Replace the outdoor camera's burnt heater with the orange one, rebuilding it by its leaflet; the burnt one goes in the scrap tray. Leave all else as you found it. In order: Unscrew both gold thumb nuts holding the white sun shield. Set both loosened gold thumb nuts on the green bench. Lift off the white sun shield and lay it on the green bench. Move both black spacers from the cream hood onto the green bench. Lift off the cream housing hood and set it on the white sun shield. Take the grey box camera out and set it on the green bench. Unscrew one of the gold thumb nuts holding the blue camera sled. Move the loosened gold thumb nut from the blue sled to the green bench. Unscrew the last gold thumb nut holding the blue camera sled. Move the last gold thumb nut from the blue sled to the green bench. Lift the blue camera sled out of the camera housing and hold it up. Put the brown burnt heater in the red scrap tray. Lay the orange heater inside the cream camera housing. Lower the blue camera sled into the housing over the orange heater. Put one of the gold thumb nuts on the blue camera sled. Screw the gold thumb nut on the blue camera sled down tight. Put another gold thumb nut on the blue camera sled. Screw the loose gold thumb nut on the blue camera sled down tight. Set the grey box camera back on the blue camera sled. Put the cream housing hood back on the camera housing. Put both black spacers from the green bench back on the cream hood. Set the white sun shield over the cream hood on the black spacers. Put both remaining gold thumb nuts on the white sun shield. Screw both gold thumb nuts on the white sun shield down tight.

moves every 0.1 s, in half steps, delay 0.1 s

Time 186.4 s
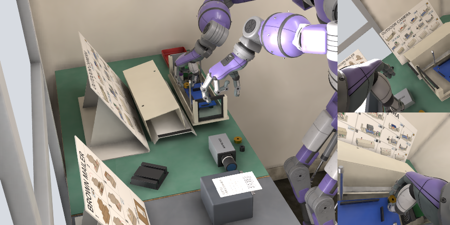C532 R499731662500600500403500524018t515529624i524563625m506563625r490540565e536674733 L524704592500600500597500523075t515498625i524408626m506408625r490460566e595640540

R500500502500384500500r500500497
R500500502500388500500t500513497i499495499m500494499r500500497e535466568
R500500500498398500500t500514496i499494498m500493498e522458544
R500500500499404498500t499515496i499493498r500500497
R500502500498414500500
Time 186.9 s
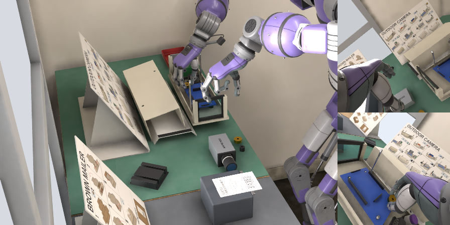C532 R499731663500600501429501429017t516531624i524563625m505562625r490540560e543665748 L525704593500600500597500523075t515498625i524408626m506408625r490460566e595640540

R500500500498420500500r500501497
R498500501500424500500
R498500500500422500500
R498500500500420500500t499514496r500501499e485536470
R498500500500416500500
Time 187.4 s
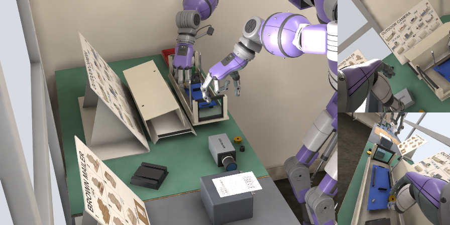C532 R499731663500600501492501400017t516531625i524562625m505562625r490542557e541666744 L525704593500600499597500523075t515498625i524408626m506408625r490460566e595640540

R500500500500402500500
R500500498500390500500
R500500498500384498500
R500500498500394498500t497514496m501493497r500501499e461500394
R500500498502432499500
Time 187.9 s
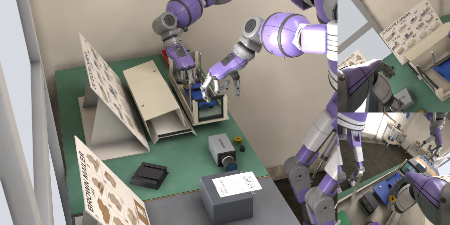C532 R499731663500600499569500427017t516531625i524562625m505562625r490542556e532671723 L524704593500600499597500523075t515498625i524408626m506408625r490460566e595640540

hold
hold
hold
Rt498510497i499496499m500495498
R500500498500502500500t500503499i500499499m500498499
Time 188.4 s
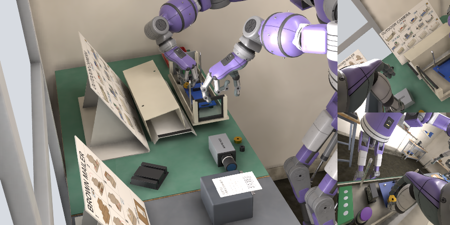C532 R499731663500600500582500442017t515530625i524562625m506563625r490543555e531671720 L524704593500600499597500523075t515498625i524408626m506408625r490460566e595640540

R500500498500504500500t500499500i500501500m500501500
R500500500500512500500t500499500i500502500
R500502500502548500500t500499500i500502500m500502500
R500502500501588502500t500498500i500502500m500503500
R501500502500608502500t500495500i500505500m500505500r500499502e541492602
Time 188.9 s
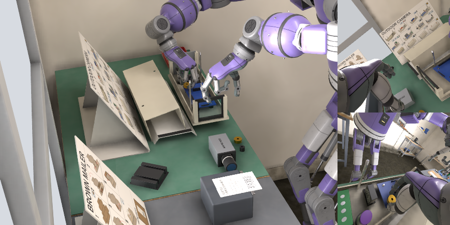C532 R499731662499600501559502419023t515527625i525565625m506565625r490543555e534672729 L524704592500600500597500523075t515498625i524408626m506408625r490460566e595640539

R501498502498612500500i499504500r500499505
R501498502498602500500t500498499r500499506
R502502500498594500500r500499505e529476558
R500500500498584501500t500501500r500499505
R502500500498580501500r500499504
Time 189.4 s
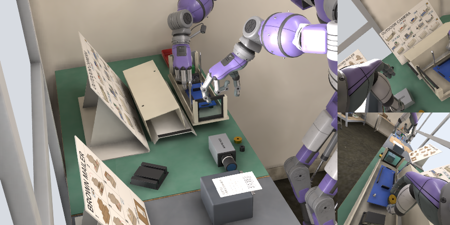C532 R499731663500600501482501402030t515524624i524569625m507569625r490541562e542666746 L524704593500600500597500523075t515498625i524408626m506408625r490460566e595640540

R502498499498578500500r500499503e513502515
R502500499500580500500
R498502500500586500500
R496500499500592502500
R496500499500600502500
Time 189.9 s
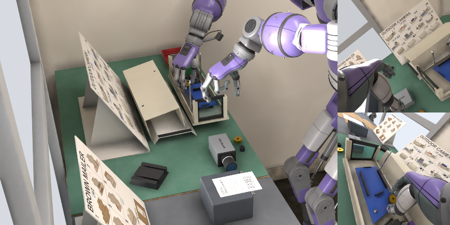C532 R499731663501600501416501445030t515524625i524569625m507569625r490540566e543670747 L524704593500600500597500523075t515498625i524408626m506408625r490460566e595640540

R498498500500608502500e467528439
R498500500500612502500
R498500500502608500500t500503500i500499500m500498500
R500500500502576500500t500506500i500496500m500495500
R502500500502536500500e487504466
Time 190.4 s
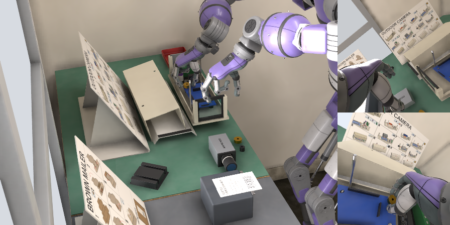C532 R499731662500600500405500530026t515527625i524568625m506567625r490540566e536677730 L524704592500600499597500523075t515498625i524408626m506408625r490460566e595640540

R501502502502512500500t500505500i500496500m500495500
R500500502502506499500t500500499i500496500m500495500
R500502500500504498500i500496500m500499499
R500500500500498500500i500496500m500500499
R500500500500462500500i500499500m500498499
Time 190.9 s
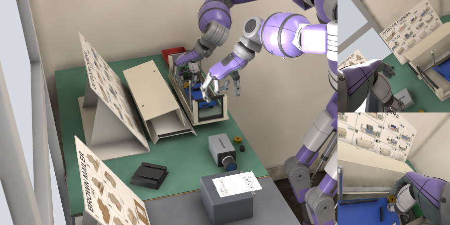C532 R499731663500600500407499536021t516527624i524562625m507564625r490540566e535677728 L524704593500600500597500523075t515498625i524408626m506408625r490460566e595640540

R500500500500416498500t500506499i499499499m500495499
R502500500500390498500t500511498i499496499m499493499r500500497e535468586
R501500502500384500500t500515496i499494498m499493498
R501500502500388500500i499493498r500500497
R501502502498396500500m500492496r500500497e521460542
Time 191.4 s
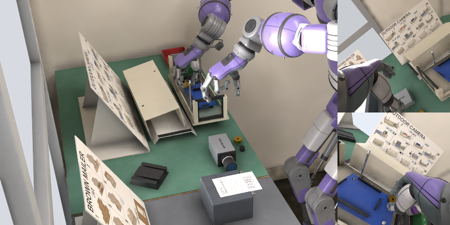C532 R499731662500600501413501452018t517530624i524562625m506563626r490540563e542670745 L525704593500600500597500523075t515498625i524408626m506408625r490460566e595640540

R500500502498408500500t499513497i499492498
R500500502498414500500i499493498m500491497r500500497
R498500501500420500500
R498500501500420498500t499513496m500492497r500501497
R498500501500418498500
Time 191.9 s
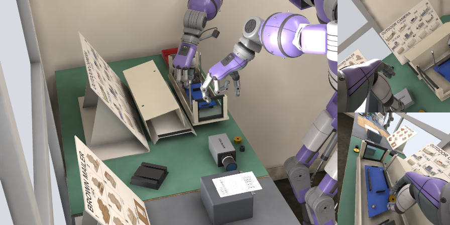C532 R499731662499600501463501407018t517530624i524562625m506562626r490540559e542665747 L525704593500600500597500523075t515498625i524408626m506408625r490460566e595640540

R498500501498416500500e484540465
R498500501498406500500t498514496r500501499
R498500501498394500500
R498500500500386498500
R498500500500384498500t498513496i499494498r500501499
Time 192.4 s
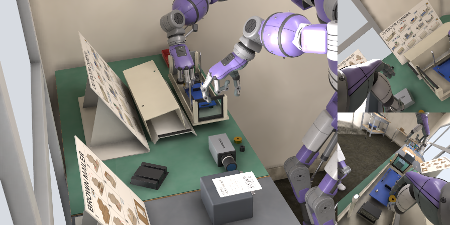C532 R499731663499600500543500410018t516530624i524562625m507563625r490542557e535672732 L525704593500600499597500523075t515498625i524408626m506408625r490460566e595640540

R499500498500410500500t499506498i500497499m500496498
R499500498500458500500t501500500i500501500m500500501r500499500
R500500498502492500500t500499500m500501500r500499501e495492488
R500500500502504500500t499499500i500502500m500502500
R498500500502532500500t499499500i500502500m500503500
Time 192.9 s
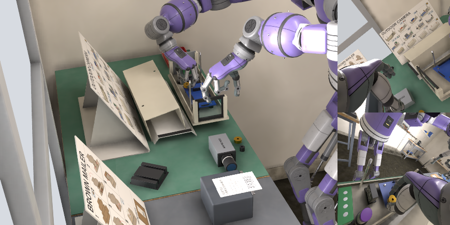C532 R499731663500600500581500441021t517527624i524563625m507563626r490542557e531672721 L525704593500600499597500523075t515498625i524408626m506408625r490460566e595640540

R498500500500574500500t499497500i500504500m500504500
R500500502500602500500t500496500i500504500m500504500e537498597
R501498502498610501500t500497500i500504500m500503500r500500501
R502498500498608501500t499500500r500499505
R502500500498600500500r500499505e534478566
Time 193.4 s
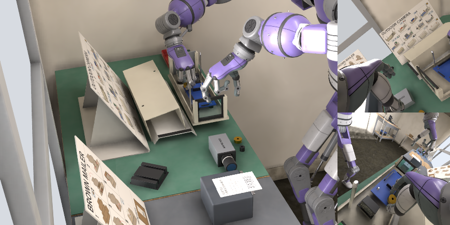C532 R499731663499600501520501402030t516524624i524568625m507569626r490542558e540671741 L524704593500600500597500523075t515498625i524408626m506408625r490460566e595640540

R500500500498588500500r500499506
R500500500498586500500r500499504
R502500499498582500500r500500503
R502500499500582502500r500500502
R500500500500588500500
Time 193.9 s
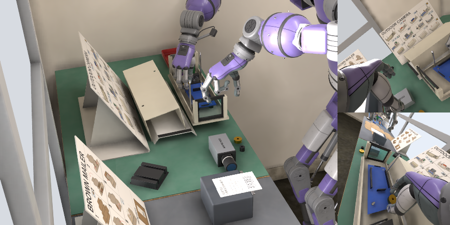C532 R499731663500600501447501415029t515525624i524569625m507569626r490540565e544667749 L525704593500600500597500523075t515498625i524408626m506408625r490460566e595640540

R498498500500594502500
R496498499500602502500
R496500499500610502500
R498500500500612502500
R498500500500612502500t500502500i500498500m500497499e464534409
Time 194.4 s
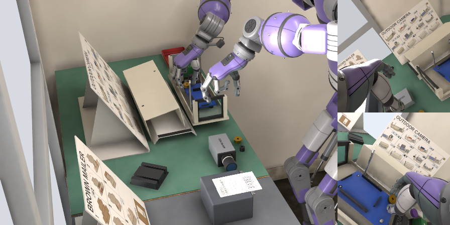C532 R499731662500600500400500498029t515525624i524569625m507569626r490540566e539676738 L525704593500600499597500523075t515498625i524408626m506408625r490460566e595640540

R500500500502580500500t500505500i500495500m500494499
R500500500502538499500m500494500
R502502500502512499500t500505500i500495500m500495500
R500502500502506500500t500499500i500495500m500501500
R500502500500506500500t500501500i500499500m500499500
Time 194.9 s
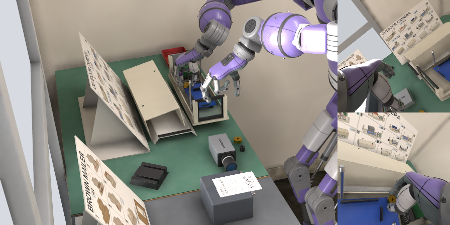C532 R499731662499600500406499535021t515528625i524563626m507564626r490540566e536679728 L525704593500600499597500523075t515498625i524408626m506408625r490460566e595640540

R500502500500502500500t500506498i499498499m499496498
R500502500500466498500t501512497i499496498m499494498r500500497
R500500500500420498500e523474567
R500500502500390500500r500500497
R502500500500384500500t500512497i499496499m500495498r500500497
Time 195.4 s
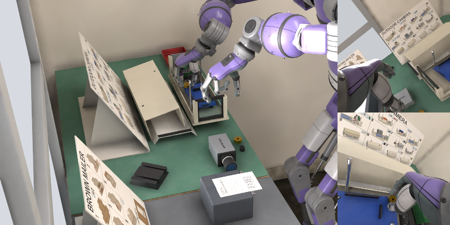C532 R499731662500600501400500492018t516530624i524563625m506562625r490540563e539675738 L525703593500600500597500523075t515498625i524408626m506408625r490460566e595639540

R500500500500388500500t499513496i499495498m500494498e531464567
R500500500498398500500t499513496i499493498m500493498r500500497e518456543
R500500500498408500500r500500497
R500500500498416500500
R500500500500418500500r500501498
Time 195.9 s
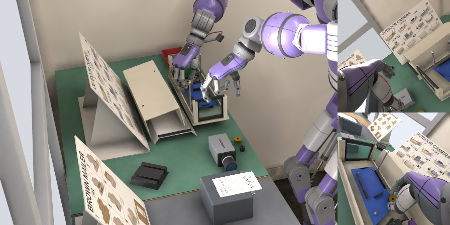C532 R499731662500600501438501422017t516530624i524562625m505563625r490540559e544667748 L525704593500600500597500523075t515498625i524408626m506408625r490460566e595640540

R498500501500422500500
R498500500500418500500
R498498500500414500500t499513496r500501499e482536463
R500500500500404498500
R500500500500394498500
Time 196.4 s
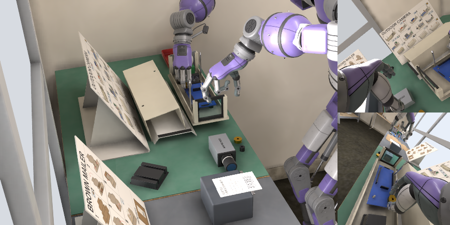C532 R499731663499600501506501400017t517531624i524562625m505562625r490542557e540672741 L525704593500600499597500523075t515498625i524408626m506408625r490460566e595640540

R500500498500386498500t498513496r500501499
R500500498500380500500
R500498498500410500500
R500498498502456499500
hold
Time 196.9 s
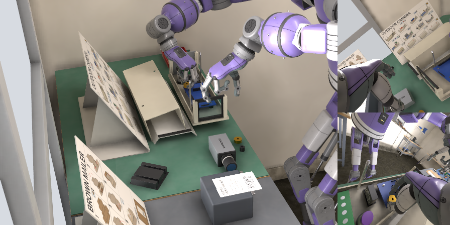C532 R499731663500600499581499441017t517530624i524562625m505562625r490543556e532674720 L524704593500600499597500523075t515498625i524408626m506408625r490460566e595640540

Rt497513496m501494497
Ri498495498
R502498499502502500500t498506499i499497500m500497499
Rt501500500i501500500m499500500
R500500500501504502500t501499500i500501500m499501500
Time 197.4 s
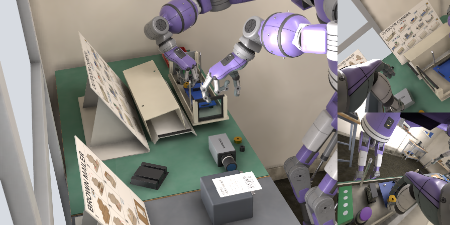C532 R499731662500600500581500442019t516529625i524562625m506563625r490543556e532673720 L524704593500600499597500523075t515498625i524408626m506408625r490460566e595640540

R500500500500506500500t500499500i500502500m500502500e501492506
R500500500500532500500t500499500i500503500m500502500
R500500500500574500500t500498500i500504500m500503500
R501502502500604500500t500497499m500503500
R501500502500612502500e544492601
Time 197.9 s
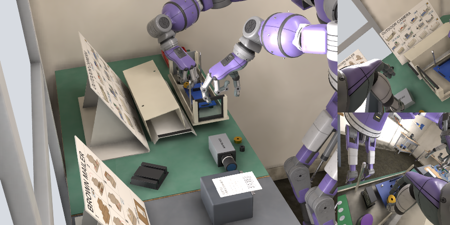C532 R499731662500600501557501418025t517526625i524567625m505566625r490543556e536673732 L524704592500600500597500523075t515498625i524408626m506408625r490460566e595639540

R500498502500608502500t500499500m500503500r500499502
R500498500498598501500t499500500i500501500r500499505
R502500500498590500500m501502500r500499505
R502500500498586500500t499500500r500499506
R502500499498582500500r500499505
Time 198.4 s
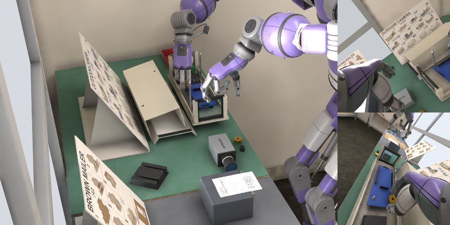C532 R499731663500600502472502404029t516525624i524568625m506569625r490542561e544669748 L524704593500600500597500523075t515498625i524408626m506408625r490460566e595639540

R500500498498582501500r500499504
R500500498500588502500
R498498500500592502500
R498500500500602502500r500500501
R496500499500610502500e469532439
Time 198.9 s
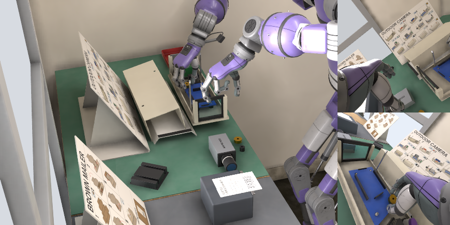C532 R500731663500600501413500451030t515524624i524569625m506569625r490540565e543674745 L525704593500600499597500523075t515498625i524408626m506408625r490460566e595639540

R498500500500614502500
R498500500500612500500t500501500i499499500m500498500
R500500500502580500500t500504500i499496500m500495500
R500500500502538500500m500495500
R502502500502514500500t499504500i500496500m500495500e493498486
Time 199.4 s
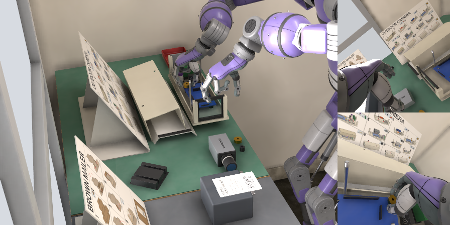C532 R499730662499600500406499533023t516527624i523565625m506565625r490540566e537681729 L524704592500600499597500523075t515498625i524408626m506408625r490460566e595639540

Rt499503500i500496500m500495500
R500500500500504498500t499498500i500496500m500497500
R500500500500502498500t500501500i500499500m500499499
R500500500500466498500t500507498i500498499m500497498r500500499
R500500500500420500500t501512497i499496498m499494497r500500497
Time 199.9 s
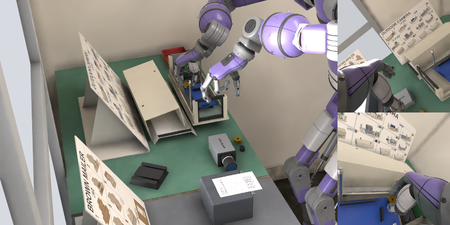C532 R499731662500600501404500528020t515528624i524563625m507564625r490540566e537680730 L524704592500600500597500523075t515498625i524408626m506408625r490460566e595640540

R500500500500392500500t501514496i499494498m499492497e533466588
R501500502500382500500r500500497
R500498502500386500500r500500497
R500500500500396498500t499512497r500500497e520462546
R500500502499402498500r500500497
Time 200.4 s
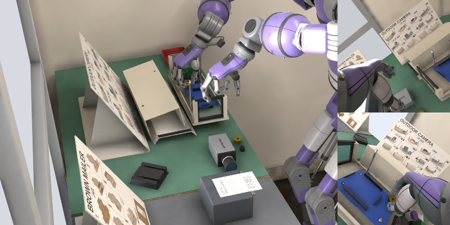C532 R499731662500600501416501445018t517530624i523562625m506563625r490541562e544672747 L524704593500600500597500523075t515498625i524408626m506408625r490460566e595640540

R500500502498410500500r500500497
R500498502498416500500
R498500501500418500500r500501497
R498500500500418500500
R498498500500414500500
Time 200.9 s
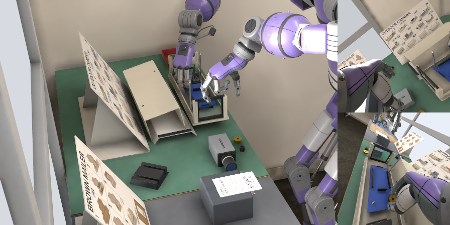C532 R499731663499600501479501402018t516530624i523562625m506563625r490541557e542669746 L525704593500600500597500523075t515498625i524408626m506408625r490460566e595640540

R498500500500402498500t498512496r499501499
R498500500500390498500
R498498500500382498500e455506397
R499498498500386498500t498510497i499495499m500494498r500501500
R500498498500420500500t499504499i500498499m500498499
